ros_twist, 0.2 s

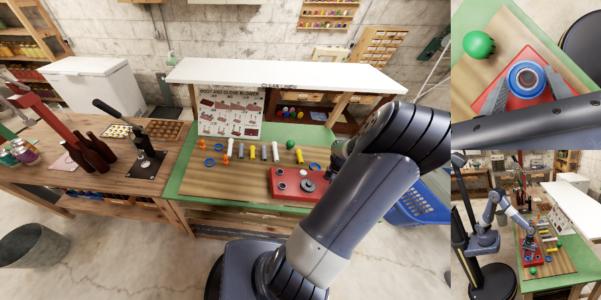R 404 -290 91, -17 -29 -94, -87 50 0, 57. Base. Camera 20 162 703, 68 8 -73, 11 -99 0

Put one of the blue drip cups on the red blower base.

twist: {linear: {x: -0.003, y: -0.001, z: -0.033}, angular: {x: 0.00, y: 0.00, z: 0.00}}
gripper: {position: 0.047}
cmd_vel: {linear: {x: 0.000, y: 0.000}, angular: {z: 0.00}}
